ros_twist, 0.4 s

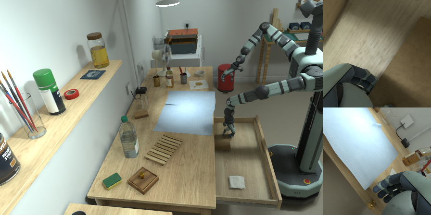R 527 -300 893, -1 -1 -100, 100 8 -1, 51, tips 12 8 104, 18 71 106, 3 71 105, -10 72 102. L 555 199 702, 53 -4 -85, 84 -6 53, 28, tips 12 -20 104, 18 -62 105, 3 -59 105, -11 -60 102. Base. Camera 668 1568 1858, 20 -81 -54, -98 -17 -10

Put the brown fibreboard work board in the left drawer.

right_twist: {linear: {x: 0.000, y: -0.001, z: 0.000}, angular: {x: 0.00, y: 0.00, z: 0.00}}
right_gripper: {position: 0.051}
right_thumb: {thumb_x: 0.000, thumb_y: 0.000, thumb_z: 0.000}
right_index: {index_x: 0.000, index_y: 0.000, index_z: 0.000}
right_middle: {middle_x: 0.000, middle_y: 0.000, middle_z: 0.000}
right_ring: {ring_x: 0.000, ring_y: 0.000, ring_z: 0.000}
left_twist: {linear: {x: -0.008, y: -0.003, z: 0.005}, angular: {x: 0.03, y: 0.46, z: 0.01}}
left_gripper: {position: 0.041}
left_thumb: {thumb_x: 0.000, thumb_y: 0.005, thumb_z: 0.000}
left_index: {index_x: 0.000, index_y: 0.000, index_z: 0.000}
left_middle: {middle_x: 0.000, middle_y: -0.006, middle_z: 0.000}
left_ring: {ring_x: 0.002, ring_y: -0.009, ring_z: 0.000}
cmd_vel: {linear: {x: 0.000, y: 0.000}, angular: {z: 0.000}}
